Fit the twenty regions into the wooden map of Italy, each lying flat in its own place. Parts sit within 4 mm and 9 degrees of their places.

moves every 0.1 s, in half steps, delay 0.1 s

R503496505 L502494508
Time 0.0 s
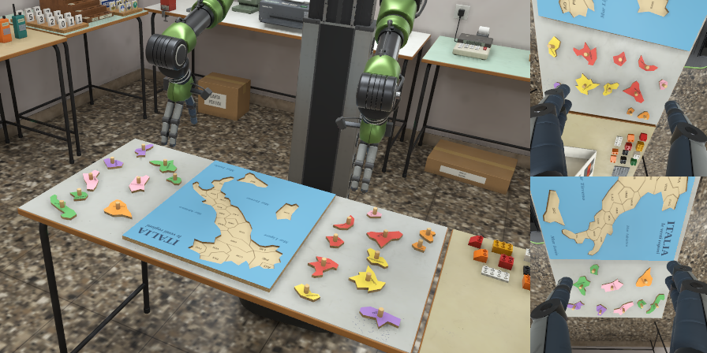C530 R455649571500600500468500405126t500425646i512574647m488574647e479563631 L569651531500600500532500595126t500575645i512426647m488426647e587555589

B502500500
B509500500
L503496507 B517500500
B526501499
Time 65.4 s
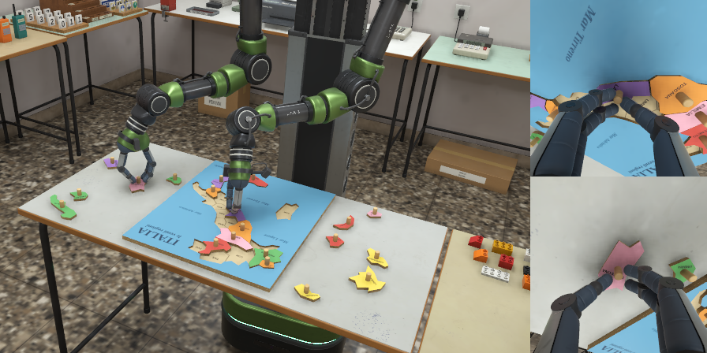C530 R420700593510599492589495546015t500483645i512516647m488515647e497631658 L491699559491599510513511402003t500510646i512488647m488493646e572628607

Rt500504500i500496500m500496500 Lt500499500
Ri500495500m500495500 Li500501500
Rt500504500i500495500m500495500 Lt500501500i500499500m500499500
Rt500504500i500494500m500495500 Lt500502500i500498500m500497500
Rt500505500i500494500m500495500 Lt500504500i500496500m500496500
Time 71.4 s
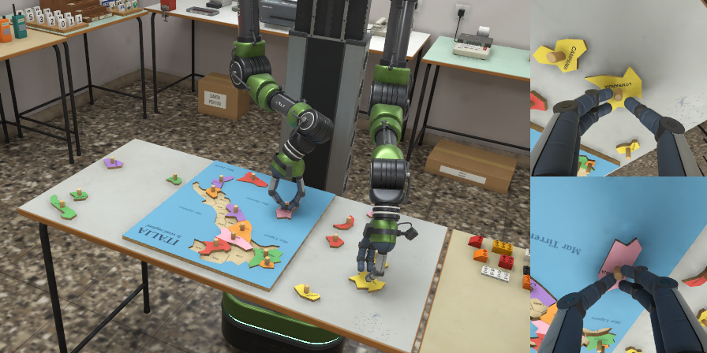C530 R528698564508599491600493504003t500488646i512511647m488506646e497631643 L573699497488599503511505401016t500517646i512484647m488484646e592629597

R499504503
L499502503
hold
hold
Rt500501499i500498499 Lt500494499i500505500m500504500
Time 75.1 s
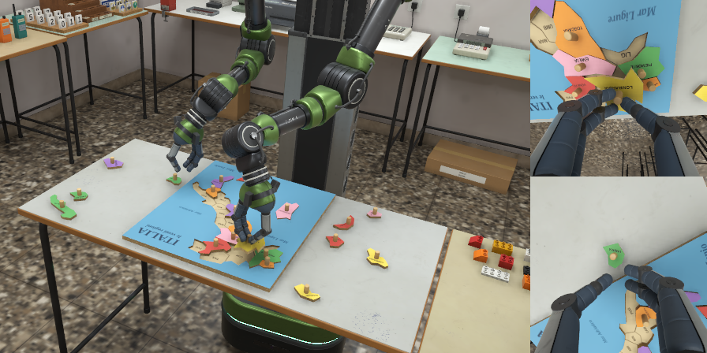C530 R449692599483598508576508565016t500483645i512516647m488516647e504625686 L500689512488599499580509440004t500511645i512488647m488493646e555614581

L478502506500492500500
R492500506 L493500503
hold
hold
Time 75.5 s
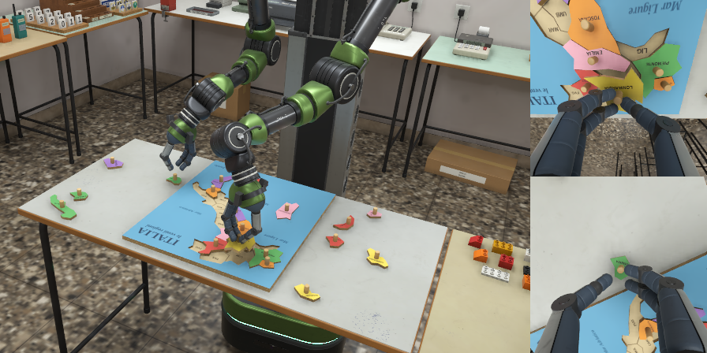C530 R446692601482598509574508567016t500483645i512516647m488516647e506625685 L497689512488599498582509443004t500511645i512488647m488493646e552612579

hold
hold
L503498501
R504498500 L504498500
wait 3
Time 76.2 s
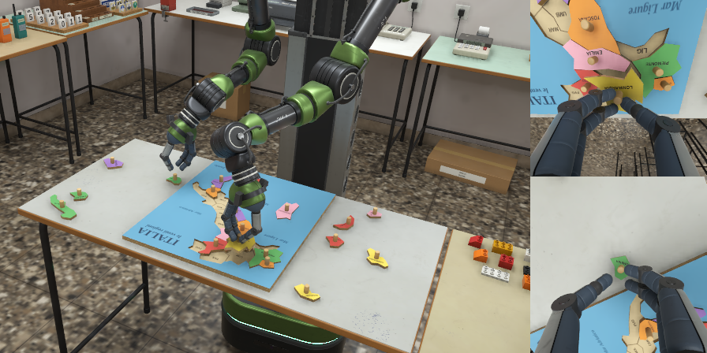C530 R446692601482598509574508567016t500483645i512516647m488516647e505625685 L497689512488599498582509443004t500511645i512488647m488493646e552612579

L503498501
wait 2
R503510501 L504516503497500504500
R504520503 L504536505495502504500
R504530503 L504548505495502504500
R503532501 L504546503
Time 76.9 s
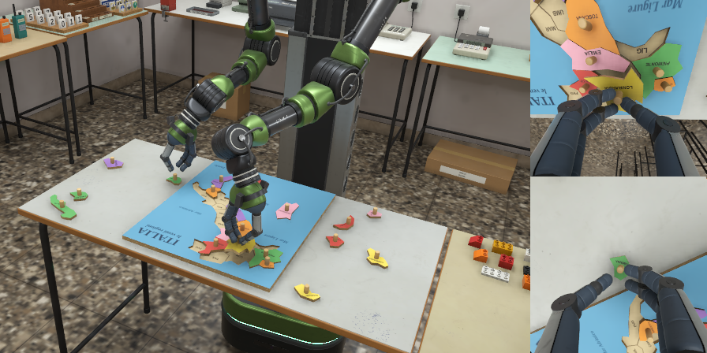C530 R446693601482598509574508566016t500483645i512516647m488516647e505625685 L497691512487599497581509443004t500511645i512488647m488493646e553613580

R501530502 L503534501
R501526502 L503522501
R501520502 L500512500
R503512501 L501508502
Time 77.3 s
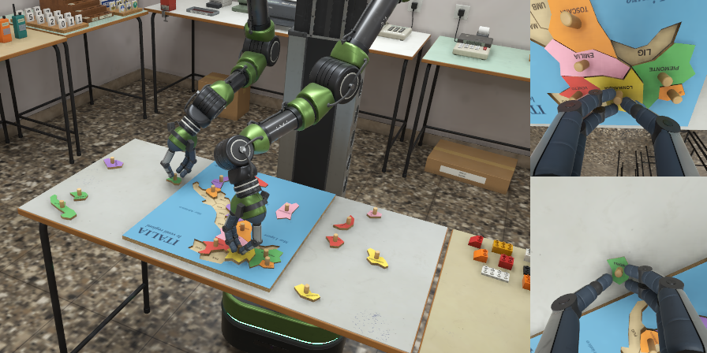C530 R446699601482598509574508567016t500483645i512516647m488516647e505625684 L497698512486599496581509442004t500511645i512488647m488493646e552612579

R503506501
L503502501
hold
hold
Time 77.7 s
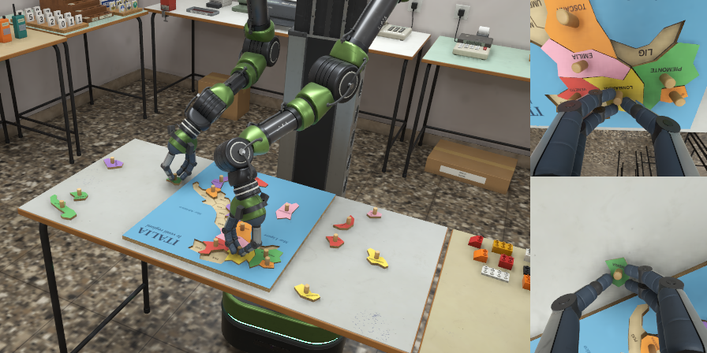C530 R446700601482598509574508567016t500483645i512516647m488516647e505625684 L497699512486599496581509442004t500511645i512488647m488493646e551611579

hold
Rt500505500i500494500m500495500 Lt500499500i500502499
Lt500501500i500501500
Rt500505500i500494500m500495500 Lt500502500i500498500m500498500
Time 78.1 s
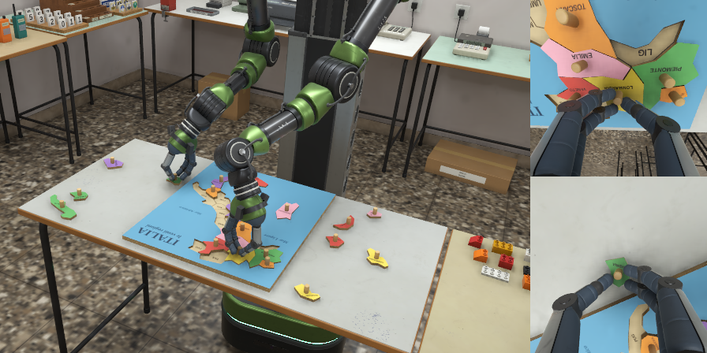C530 R446700601482598509574508567011t500485646i512514647m488514647e505625684 L497699512486599496581509442004t500511645i512488647m488493646e551611579

Rt500505500i500494500m500495500 Lt500503500i500497500m500497500
Rt500500499i500499499m500495500 Lt500504500i500496500m500495500
Rt500499500i500499499m500495500 Lm500494500
Rt500503499i500495498m500499499 Li500499500m500495501
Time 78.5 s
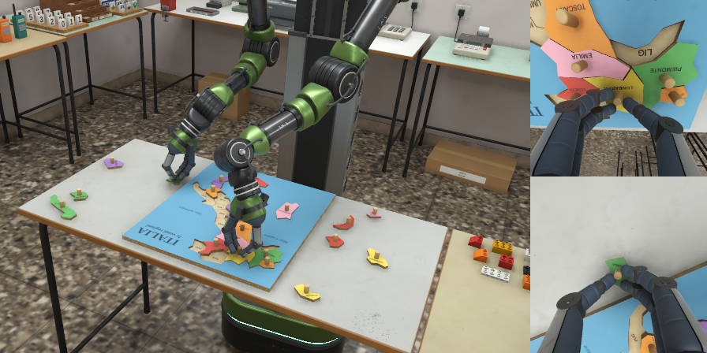C530 R446700601482598509574508567005t500487646i512511647m488508647e505625684 L497699512486599496581509442011t500515645i512484647m488489646e551611579

Rt500505499m500500499 Lt500502500m500496501
R501488502 L501486502t500501500
R501468502 L501464502
R505450497 L508454503
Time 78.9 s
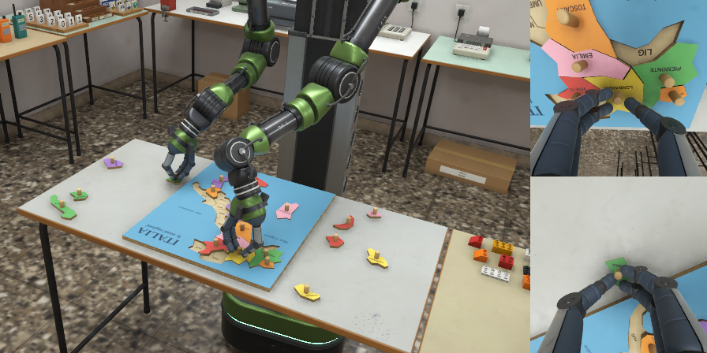C530 R446700601482598509574508567003t500489646i512511647m488507646e505625684 L497698512486599496581509442016t500517645i512484647m488485646e551611579

R511440490500504500500 L519458502500502500500
R520444477500510500500 L539472503499504498500
R533454462499518498500 L564482504498506496500
R545466445501526497500 L588486507500506496500
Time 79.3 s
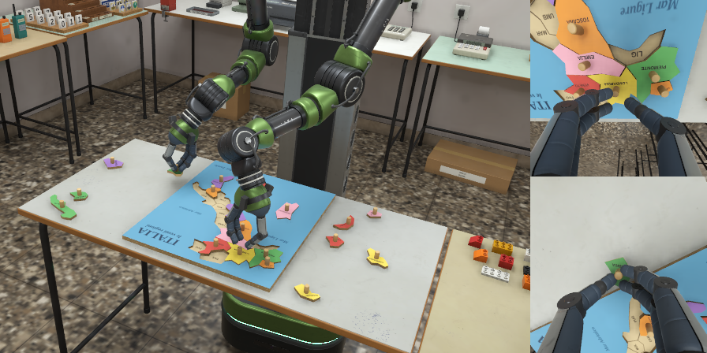C530 R448691599482598509576508564003t500489646i512511648m488507646e504625685 L501692513486599496580509441016t500517645i512484647m488485646e555615582

R556476431500532496500 L608486508500508496500
R563482423500536496500 L622488510502508495500
R567488419501538497500 L630490511501510493500
R569490418501540497500 L631492510501510493500
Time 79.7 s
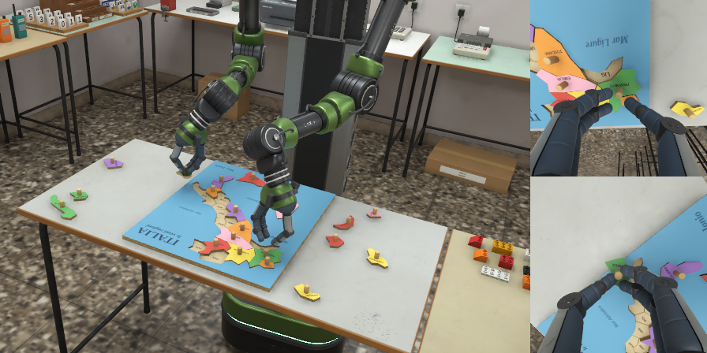C530 R458687586486598512588506548003t500489646i512511648m488507646e493629673 L520690514489599497578507437016t500517645i512484647m488485646e571624590

R569492418501540497500 L633494509501510493500
R567494419501540497500 L631496510501510493500
R567498419503538496500 L632498512501510493500
R567500419503538496500 L632502512501510493500
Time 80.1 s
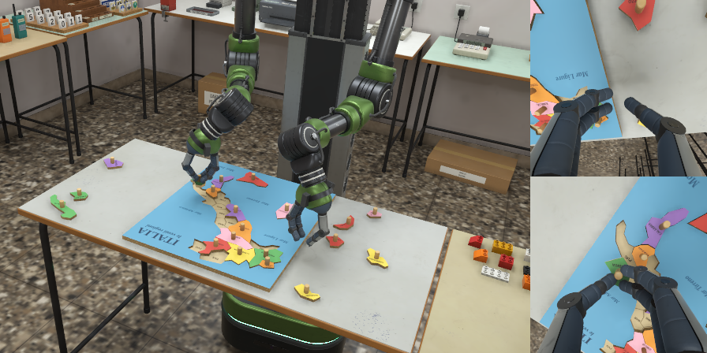C530 R469686573491598515596505527003t500489646i512511648m488507646e491632656 L542689515492600498574505433016t500517645i512484647m488485646e582629599

R567502419503538496500 L631504510501510493500
R565504419504538498500 L631506510501510493500
R565506419504538498500 L630508511500510491500
R563508423504538498500 L623508511501508493500
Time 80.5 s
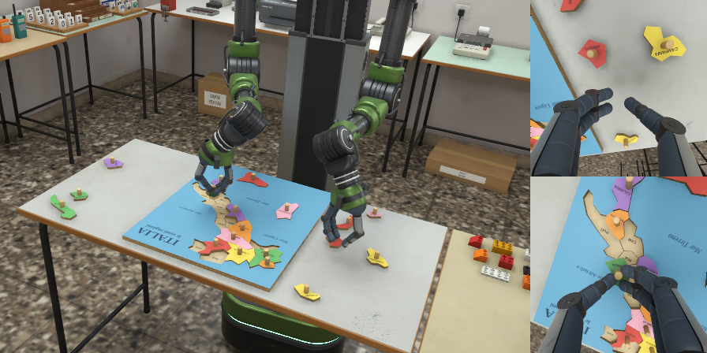C530 R479687561495598519600504509003t500489646i512511648m488507646e492631641 L560690516495600500571503429016t500517645i512484647m488485646e589631605

R557510430504534498500 L612510510499508494500
R547508442504528500500 L593508508500506496500
R535506457503520501500 L570508506500506496500
R523502473502514499500 L545504505
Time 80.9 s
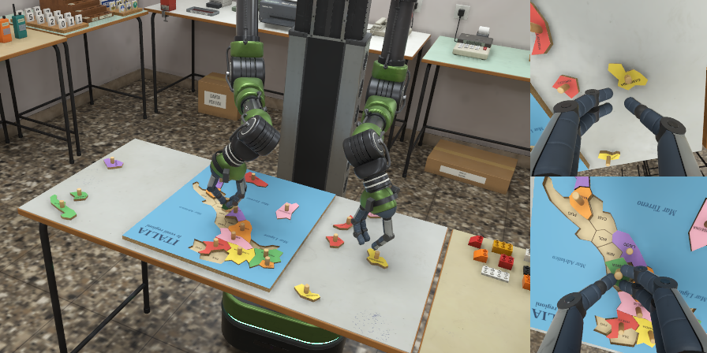C530 R488689549499598522599504489003t500489646i512511648m488507646e495626620 L580692518499600500567501426016t500517645i512484647m488485646e594632614

L524502504
hold
R501500502
hold
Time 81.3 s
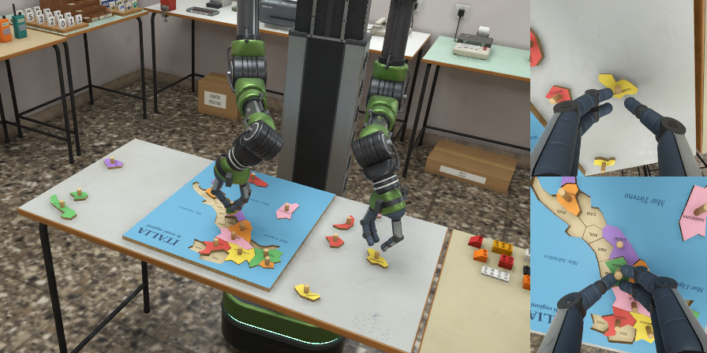C530 R490689547500597522599503486003t500489646i512511648m488507646e496625618 L583692518499600500566501425016t500517645i512484647m488485646e594632614

hold
hold
hold
R498500501 L496498502
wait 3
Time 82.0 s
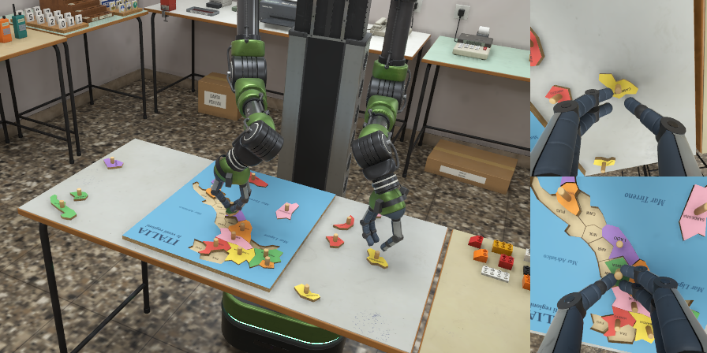C530 R490689547500598522599503486003t500489646i512511648m488507646e496625617 L582692518500600500567500425016t500517645i512484647m488485646e594632614

R499498503
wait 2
R499518503499502503500 L499510503
R498536501500504504500 L500522504
R500548500 L500532504
R500546500 L501532502
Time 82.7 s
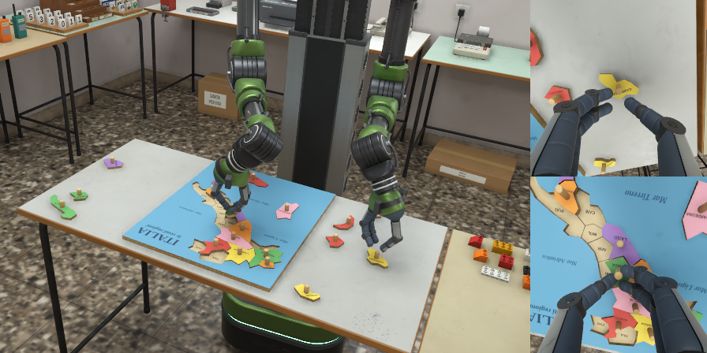C530 R490693547499598522599505485003t500489646i512511648m488507646e496624616 L582694518500600500566500425016t500517645i512484647m488485646e594632614

R501534502501498502500 L501530502
R502522504 L500524500
R502512504 L499518503
R501506502 L499512503
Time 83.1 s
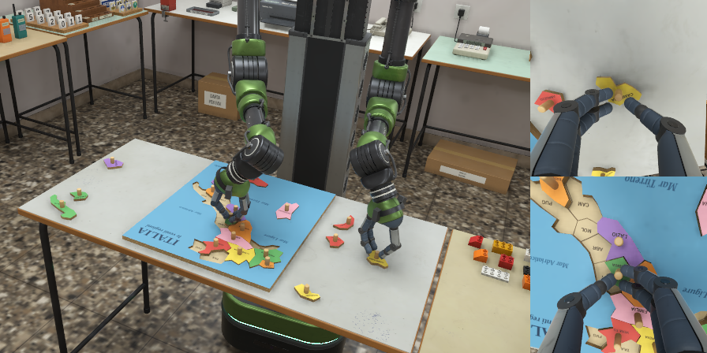C530 R490698547498597523599506485003t500489646i512511648m488507646e496623615 L582699518500600500566501425016t500517645i512484647m488485646e594632614

hold
hold
hold
R499502503
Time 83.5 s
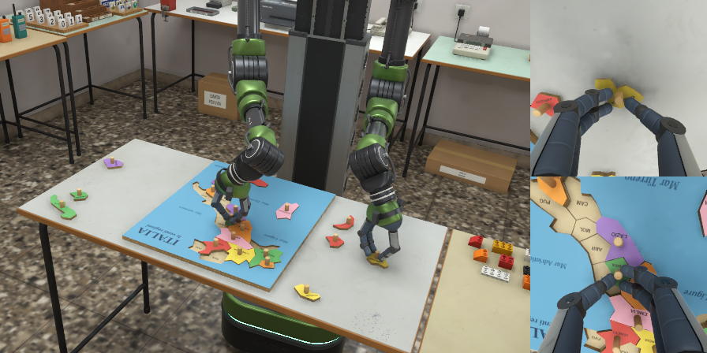C530 R490699547498597523599506485003t500489646i512511647m488507646e496623615 L582701518500600500567500425016t500517645i512484647m488485646e594632614

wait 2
Rt500501499i500497499 Lt500495500i500506499m500504500
Rt500499500i500499500
Rt500498500i500502500m500502500 Lt500495500i500506500m500505500
Rt500497500i500503500m500503500 Lt500495500i500505500m500505500
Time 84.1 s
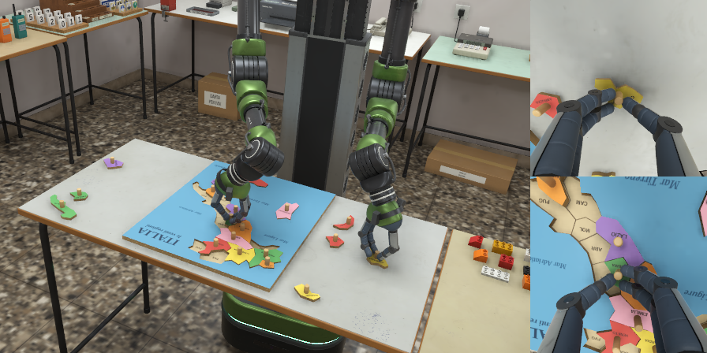C530 R490699547498597523599506485005t500487646i512512648m488507646e496623615 L582701518499600500567500425007t500513646i512488647m488488646e594632614

Rt500496500i500504500m500505500 Lt500501500i500499500m500505500
Rt500496500i500505500m500508501 L501500502t500501500i500499499m500505500
Ri500503499m500509501 Lt500498499i500502499m500502500
Ri500501499m500509501 Lt500495499i500504499m500500499
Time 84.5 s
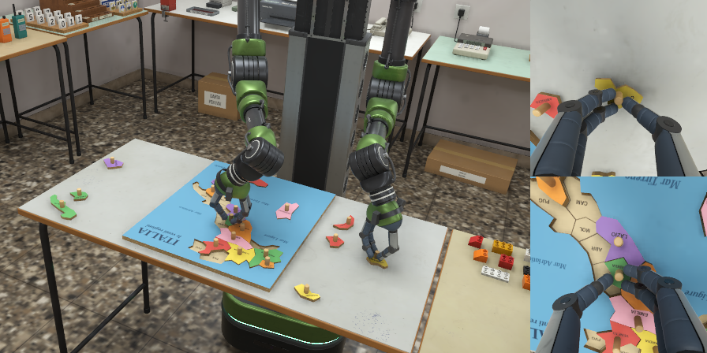C530 R490699547498597523599506485013t500484646i512516648m488511645e496623615 L582701518500600500567500425006t500513646i512488647m488493647e594632614

R501486502m500507501 L499488503
R501464502m500507502 L499466503t500497499i500504499
R494452501m500503502 L494448505
R481458502497500499500m500498500 L483440511
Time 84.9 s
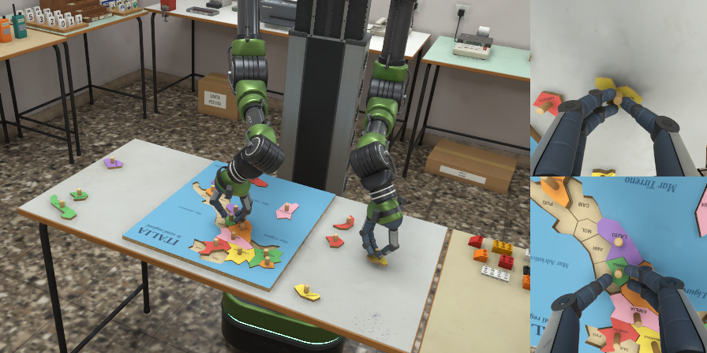C530 R490695547498597523599506485018t500483646i512516647m488520647e496624616 L582697518499600500567500425004t500511646i512488647m488493646e594632614

R459472507 L464444522
R433480508495500498500m500497499 L441454535
R405484510493500499500m500498500 L417466549502498499500
R384486512488500499500 L398478560
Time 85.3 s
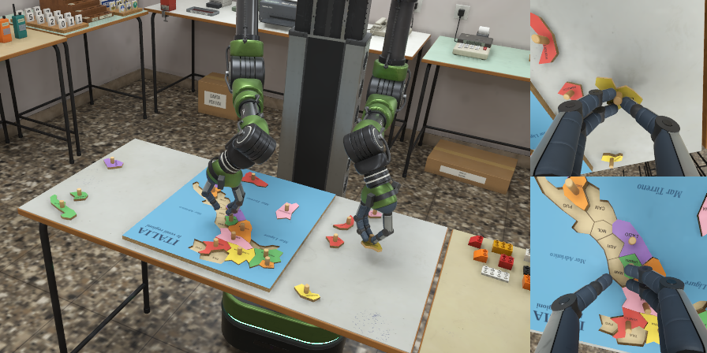C530 R483691548499598521599505485017t500483646i512516647m488517646e494625618 L576690522500600500567500425004t500511645i512488647m488493646e595632616

R368488513488498499500 L385486569503498501500
R362490513487498500500 L379490572503498501500
R359492512488500499500 L377492573
R358494515487500500500 L377492573503498501500
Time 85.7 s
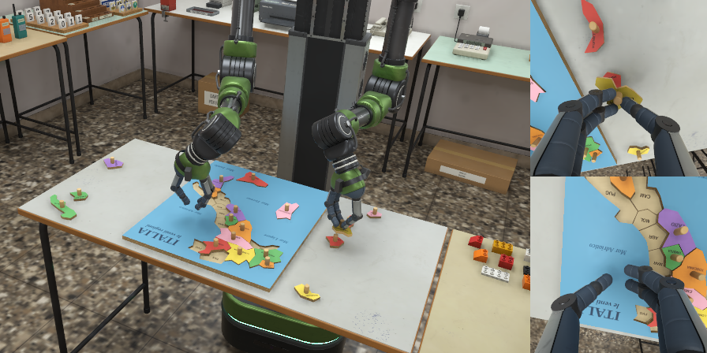C530 R459690549500599514599502485016t500483646i512516647m488516647e487627625 L555687534500600501568501426004t500511645i512488647m488493646e594632616

R358494513487500500500 L377494573503498501500
R360494514487500500500 L375494572504498503500
R360496514487500500500 L376498573504498503500
R360498514487500500500 L376498573504498503500
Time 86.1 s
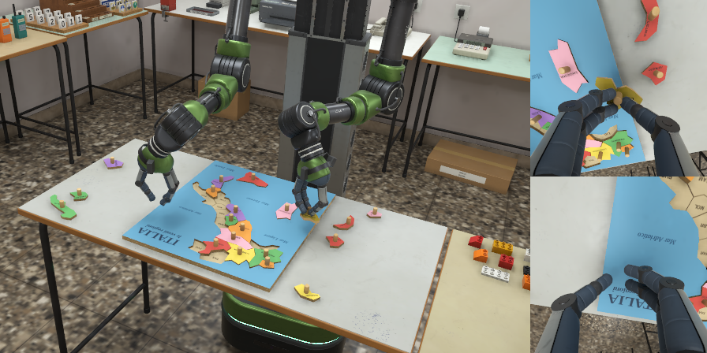C530 R439689551501600507599500485016t500483646i512516647m488516647e483627626 L538686544500600502568501427004t500511645i512488647m488493646e591632614

R359500512487500500500 L377500573
R359500512488500499500 L377502573503498501500
R359502512488500499500 L377504573503498501500
R360502514487500500500 L377504573504496503500
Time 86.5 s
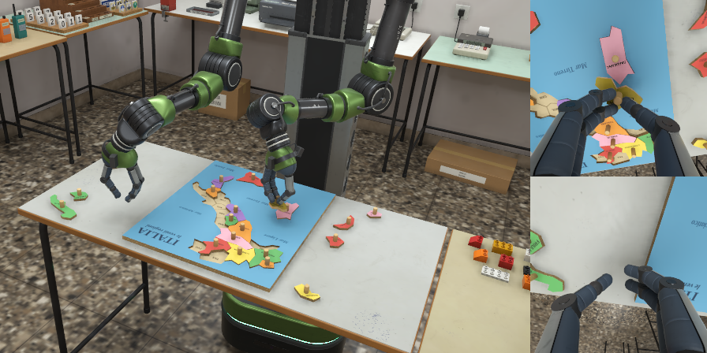C530 R413689552503600500599497485016t500483646i512516647m488516647e473625624 L515687557500600503569502428004t500511645i512488647m488493646e579630609

R362506513487500500500 L379504572
R362506513487500502500 L379506572504498503500
R368506513487500502500 L386508568503498501500
R379506512489500501500 L395508564
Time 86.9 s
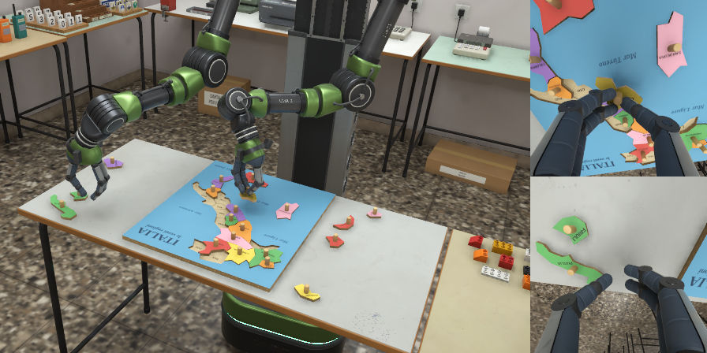C530 R393691554503600494599496486016t500483646i512516647m488516647e465623621 L497688567499600504570504429004t500511645i512488647m488493646e569627607

R402504509491500500500 L414506553503498501500
R427502509494500501500 L435504540
R454500507 L459502526
R478498504496500502500
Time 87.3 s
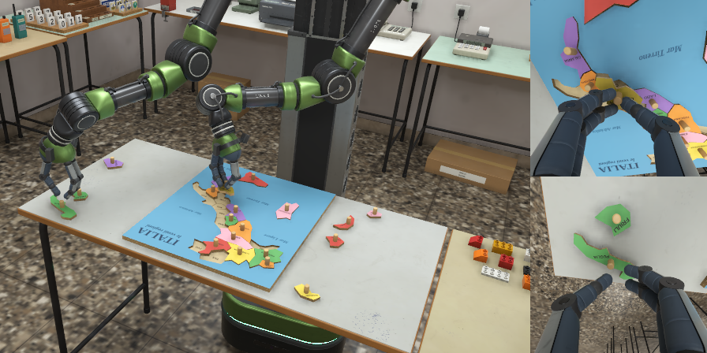C530 R377692555504599489599495486016t500483646i512516647m488516647e454617618 L483689575499600505571504429004t500511645i512488647m488493646e556622607

hold
hold
hold
hold
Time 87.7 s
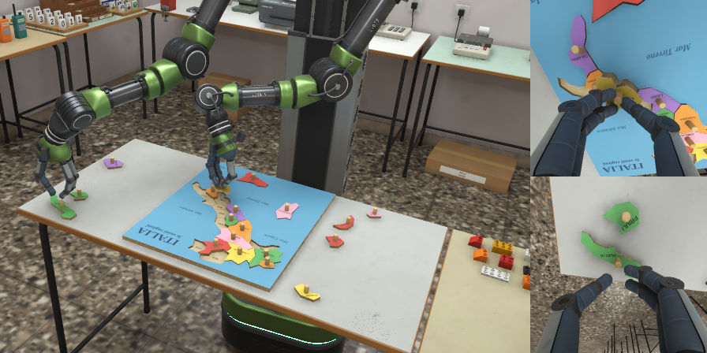C530 R375692555503599488599495486016t500483646i512516647m488516647e452616617 L482689576499600505571505430004t500511645i512488647m488493646e553621607

hold
hold
R505496502 L505498502
hold
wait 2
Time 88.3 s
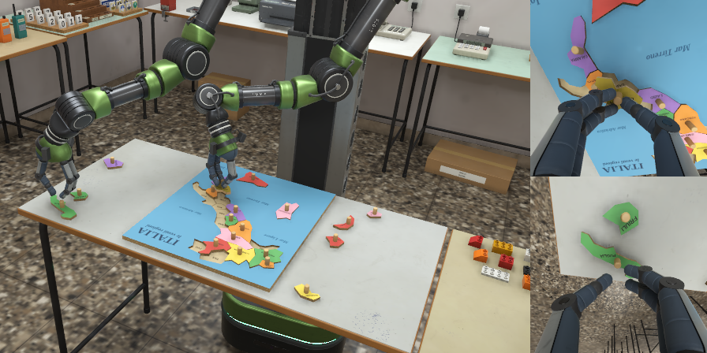C530 R375692555503599488599495486016t500483646i512516647m488516647e453616618 L482689576499600505571505430004t500511645i512488647m488493646e553621607

hold
R501508502 L503518501498498501500
R501520502 L503536501495496503500
R503528501 L504546503
R503530501 L504546503
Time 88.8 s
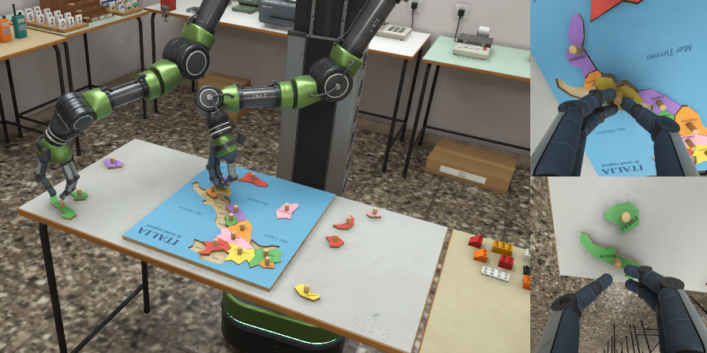C530 R375693555503599488599495486016t500483646i512516647m488516647e452616617 L482692576498600504571504430004t500511645i512488647m488493646e553621607

R503528501 L504534503498498501500
R503524501 L504522503
R503518501 L503512501
R503512501 L503506501
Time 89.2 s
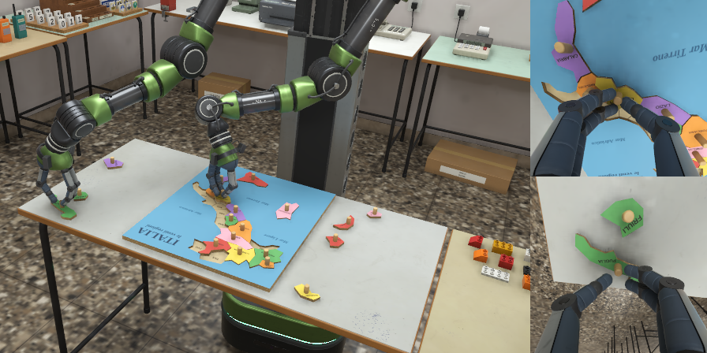C530 R375699555503599488599495486016t500483646i512516647m488516647e451614616 L482698576498600503572504431004t500511645i512488647m488493646e552621607

L503504501
hold
hold
L503500501
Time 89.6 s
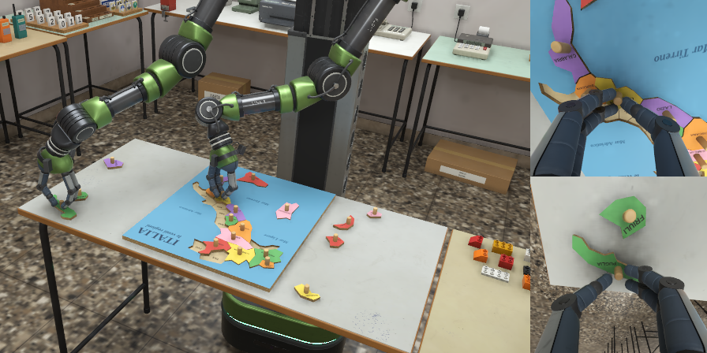C530 R375700555503599488599495486016t500483646i512516647m488516647e450614615 L482699576497600503572504431003t500511645i512488647m488493646e552621607

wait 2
Rt500505500i500495500m500495500 Lt500499500i500502499
Lt500501500i500501500
Rt500505500i500495500m500494500 Lt500502500i500498500m500498500
Rt500505500i500495500m500494500 Lt500503500i500497500m500497500
Rt500501500i500499500m500494500 Lt500504500i500496500m500495500
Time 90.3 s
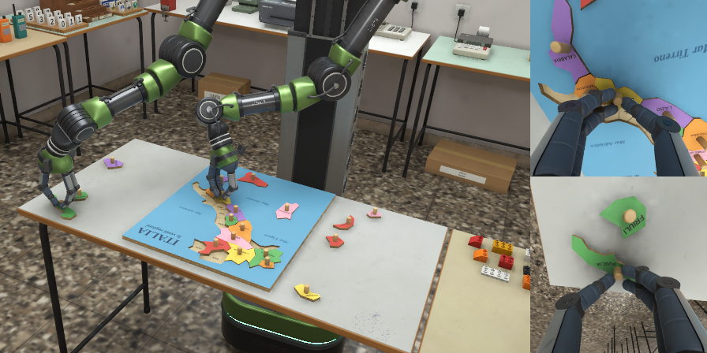C530 R375700555503599488599495486007t500487646i512512647m488511647e450614615 L482699576498600503572504431006t500512645i512487647m488492646e552621607

Rm500494500 Lt500504500i500496500m500495500
Rt500503499i500496499m500499499 Li500498500m500495501
hold
Rt500504499m500501499 L503486501m500497501
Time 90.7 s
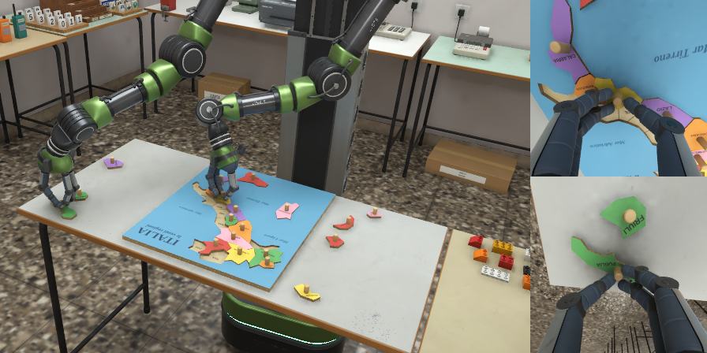C530 R375700555503599488599495486003t500488646i512512647m488505646e450614615 L482699576498600503572504431015t500516645i512483647m488486646e552621607

L503464501i500501499
R501486502 L508452498
R503466501i500496498 L517458494
R509448505 L532472484
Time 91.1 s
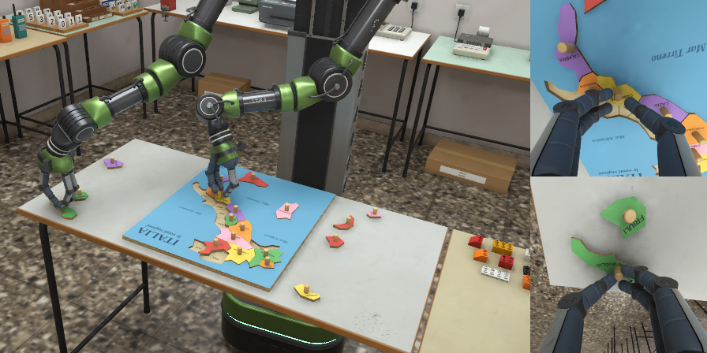C530 R375700555503599488599495486003t500489646i512512648m488506646e450614615 L482695576497600503572504431015t500517646i512484646m488485647e553621607

R520438506500502500500 L550482474
R544442512500504500500 L571486463499500498500
R570450520502506499500 L588486453
R598464528501508497500 L599488448
